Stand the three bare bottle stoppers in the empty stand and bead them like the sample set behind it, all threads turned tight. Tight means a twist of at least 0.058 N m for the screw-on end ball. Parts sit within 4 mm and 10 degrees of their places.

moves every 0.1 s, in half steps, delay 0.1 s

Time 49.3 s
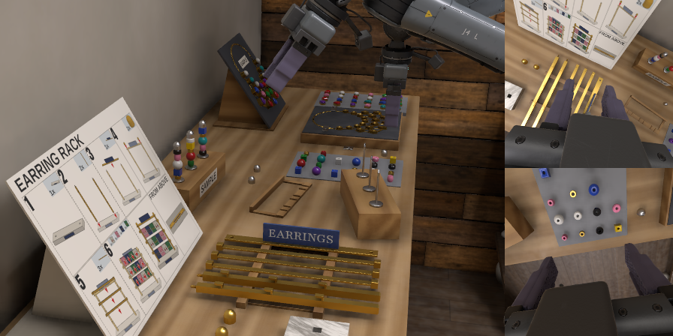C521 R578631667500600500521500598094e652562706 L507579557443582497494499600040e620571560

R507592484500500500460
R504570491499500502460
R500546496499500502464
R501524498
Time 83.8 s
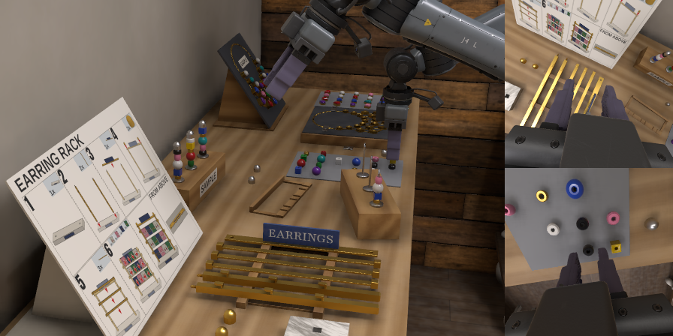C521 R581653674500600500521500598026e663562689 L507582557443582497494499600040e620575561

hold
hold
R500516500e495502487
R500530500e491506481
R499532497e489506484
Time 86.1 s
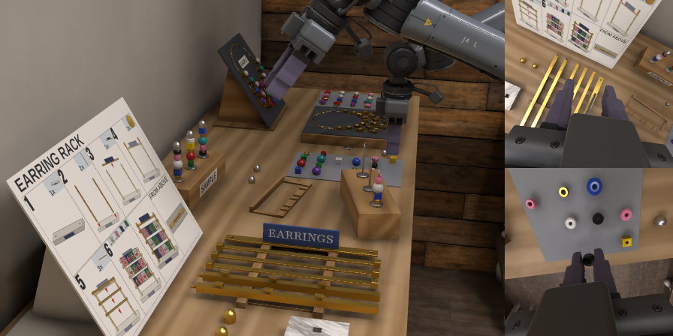C521 R579646667499600500517500599016e659563696 L507582557443582497494499600040e620574561

R478434422499492497500
R479436420499490497500
R479442414498490499500
R476450411500492500500
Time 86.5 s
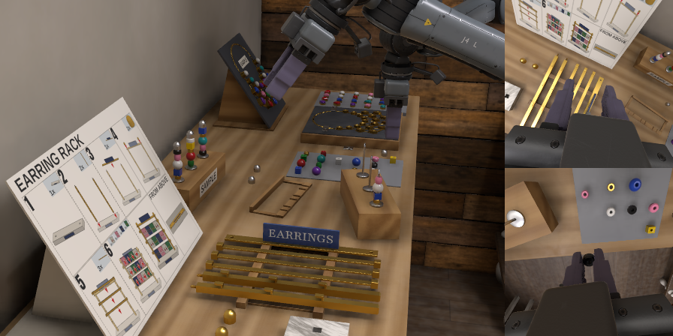C521 R575631650500600500511500599016e637569712 L507582557443582497494500600040e620574561

R473462403500492500500
R471474399498492499500
R471484397498492499500
R473494398500492500500
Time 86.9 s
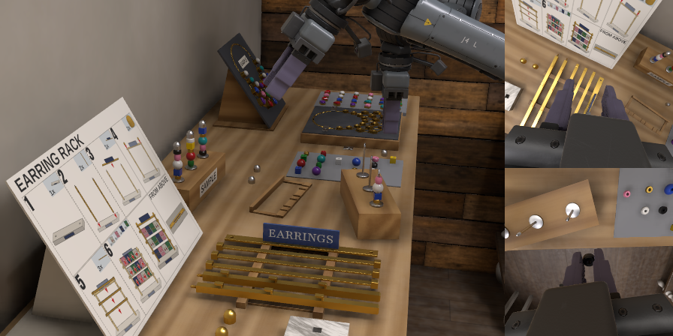C521 R570623629500600500504500600016e618574703 L507582557443582497494500600040e620574561

R471498399500492500500
R471498397498492499500
R474498401497492501500
R477500409
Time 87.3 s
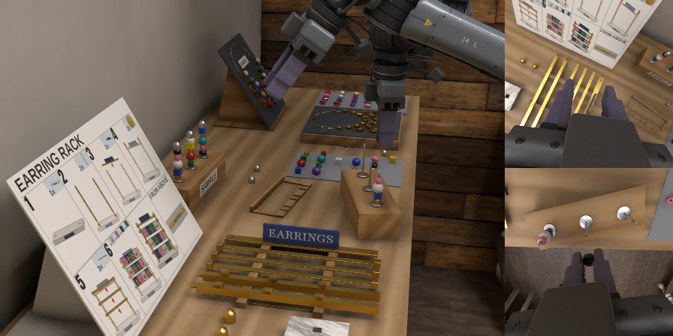C521 R563622606501600501498500600016e607575683 L507582557443582497494500600040e620574561

R481506435500498500500
R489512460500498500500
R495510482
hold
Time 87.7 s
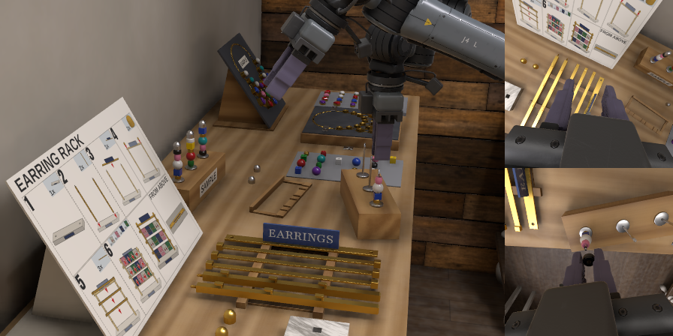C521 R559623591500600500495500600016e603573668 L507582557443582497494500600040e620574561

hold
hold
R502514501
R504526502
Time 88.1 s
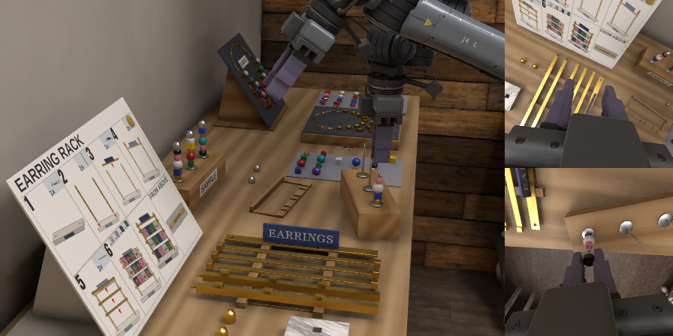C521 R559624591500600500495500600016e603572668 L507582557443582497494499600040e620574561

R504526502
R502520501
R500520500
R500522500500500500510
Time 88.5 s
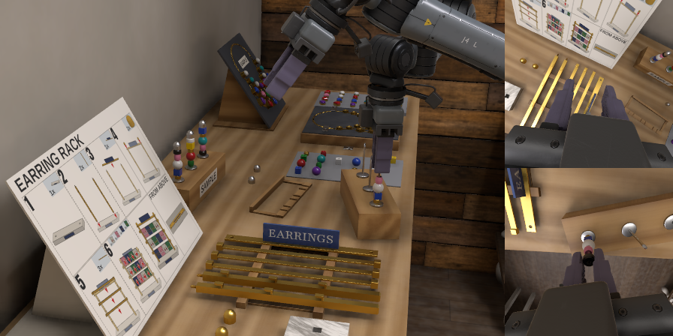C521 R560629591500600500495500600016e605573668 L507582557443582497494499600040e620574561

R500514500500500500509
R500504500
hold
hold
